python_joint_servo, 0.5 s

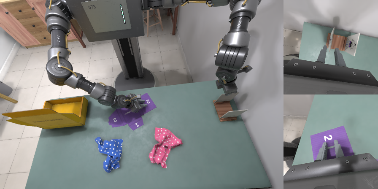R joints 81 -3 -124 72 -20 22 -117, 464 136 17, -25 59 -76, 92 39 0, 23. L joints 114 54 -138 92 -75 -5 35, 490 584 161, 0 38 -93, 100 2 0, 26. Torso joints 652. Camera 819 200 813, -47 -9 -88, 3 99 -11
right.servo_j([1.409, -0.061, -2.167, 1.261, -0.352, 0.383, -2.045])
right.gripper.move(0.023)
left.servo_j([1.997, 0.949, -2.403, 1.606, -1.305, -0.090, 0.614])
left.gripper.move(0.026)
torso.move(0.652)

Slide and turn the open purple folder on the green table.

right.servo_j([1.353, -0.057, -2.077, 1.286, -0.362, 0.116, -1.831])
right.gripper.move(0.017)
left.servo_j([1.996, 0.947, -2.403, 1.602, -1.305, -0.088, 0.611])
